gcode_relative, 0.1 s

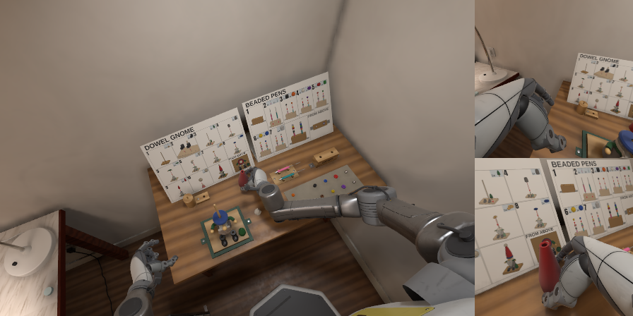R 671 -186 27, 51 40 -77, 62 -79 0, 42, tips 12 10 134, 16 91 135, 7 47 81, -11 44 72. L 540 209 206, 25 -59 -77, -92 -39 0, 46, tips 12 -8 134, 17 -93 135, 7 -47 80, -11 -44 71. Camera 239 44 983, 48 -24 -84, -56 -82 -9

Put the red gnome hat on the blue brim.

T1 G91 G1 X0.0 Y-0.1 Z0.0 A0.0 B0.0 C0.0 S38.8
T1 M100 (thumb) 0.2 3.4 0.1
T1 M100 (index) 0.0 -4.0 0.0
T2 G91 G1 X0.0 Y-0.1 Z0.0 A0.0 B0.0 C0.0 S45.9
